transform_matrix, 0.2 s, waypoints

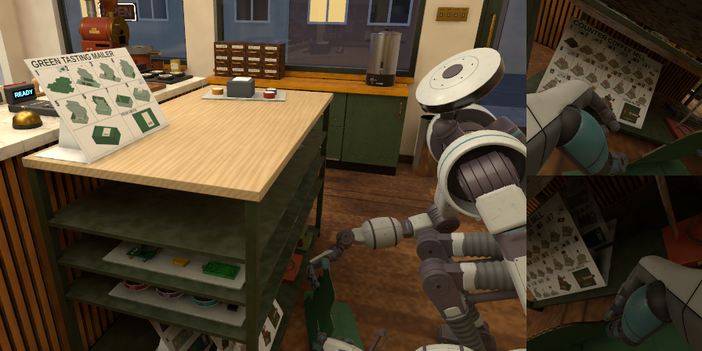R 620 -77 163, -15 87 -47, 95 -1 -32, 1, tips 18 42 154, 27 57 151, 7 71 156. L 522 243 196, 24 -83 -51, -97 -25 -5, 38, tips 22 -29 153, 30 -87 154, 6 -87 154. Base. Camera 469 1294 1240, 26 -88 -39, -96 -29 1
right matrix: 0.281 0.947 -0.155 0.620 0.499 -0.006 0.867 -0.077 0.820 -0.321 -0.474 0.163; gripper: 0.001; thumb: 0.018 0.042 0.154; index: 0.027 0.057 0.151; middle: 0.007 0.071 0.156
left matrix: 0.087 -0.968 0.236 0.522 -0.507 -0.246 -0.826 0.243 0.858 -0.048 -0.512 0.196; gripper: 0.038; thumb: 0.022 -0.029 0.153; index: 0.030 -0.087 0.154; middle: 0.006 -0.087 0.154
base: 0.000 0.000 0.000

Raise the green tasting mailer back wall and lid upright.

right matrix: 0.293 0.942 -0.161 0.619 0.501 -0.008 0.865 -0.078 0.814 -0.334 -0.475 0.159; gripper: 0.000; thumb: 0.026 0.073 0.142; index: 0.028 0.048 0.147; middle: 0.007 0.056 0.149
left matrix: 0.032 -0.951 0.306 0.510 -0.510 -0.279 -0.814 0.212 0.860 -0.130 -0.494 0.186; thumb: 0.021 -0.029 0.153
